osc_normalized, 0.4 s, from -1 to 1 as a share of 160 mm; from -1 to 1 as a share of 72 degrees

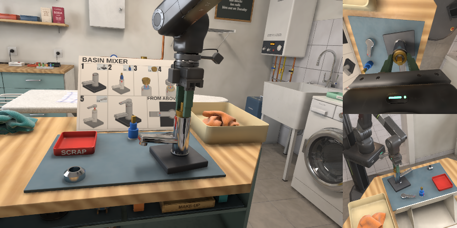R 518 -202 158, 0 0 -100, -84 54 0, 38. Camera 199 318 330, 54 -79 -29, -81 -58 6

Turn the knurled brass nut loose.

[-0.002, 0.002, 0.002, -0.001, -0.006, 0.663, 0.99]
